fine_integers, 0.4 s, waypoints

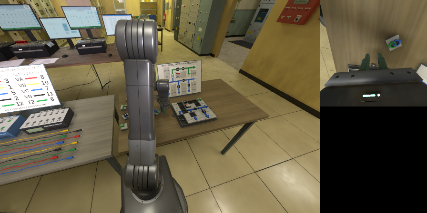R 442 -201 888, 0 -1 -100, 98 20 0, 23. Base. Head -16 43. Camera -89 -24 1469, 70 -20 -69, -28 -96 0
44210,-20079,88778,19876,24218,-132,2325,0,0,0,-2830,7567

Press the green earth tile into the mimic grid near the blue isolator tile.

43857,-5189,88699,18493,25306,7,2325,16,1,4,-2821,7564
